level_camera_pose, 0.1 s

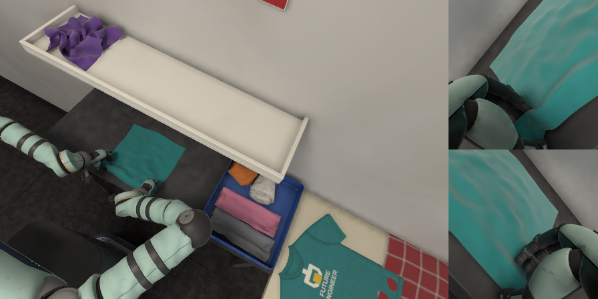R -187 962 283, 0 100 0, 40 0 92, 33, tips 13 17 104, 18 62 105, 4 62 105. L -381 960 395, 0 100 0, -49 0 -87, 33, tips 13 -17 104, 18 -62 106, 3 -62 105. Base. Camera 1776, 10 89 45, 99 -12 0
R453740321500600500540500592033t500500500i500500500m500500500 L405740349500600500451500413033t500500500i500500500m500500500 B500500500

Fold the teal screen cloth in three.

R453741321500600500540500592033 L405741349501600500451500413033m500499500
